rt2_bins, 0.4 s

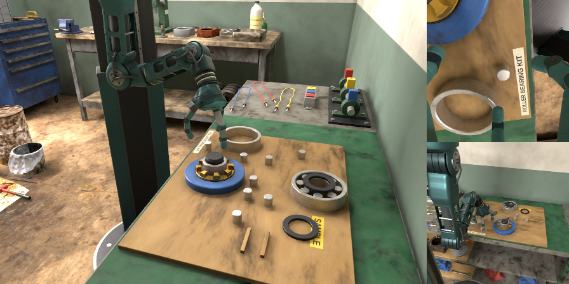R 273 193 71, 0 0 -100, -98 -22 0, 113, tips 0 -81 152, 49 28 152, -49 28 152. Base. Camera 1130 -70 502, -85 27 -46, 31 95 -1

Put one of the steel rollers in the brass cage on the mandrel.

0 128 128 127 128 127 129 61 128 128 128 128 128 128 128 128 128 128 128 128
